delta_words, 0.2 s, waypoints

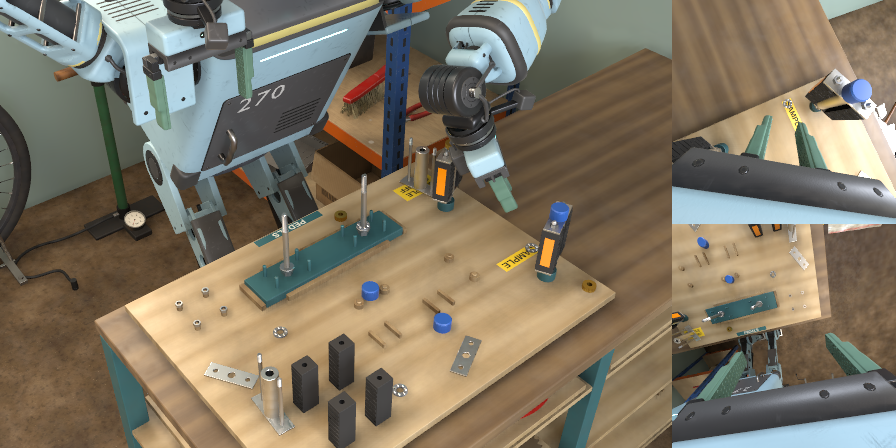R -168 582 949, 0 100 0, -79 0 -61, 110. L 256 802 1041, 47 88 2, 4 0 -100, 33. Base. Camera 1762, 0 64 77, 100 0 0

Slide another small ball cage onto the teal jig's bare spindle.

R right 0 tipaway 0 L right 38 down 26 near 5 cw 23 B500500500
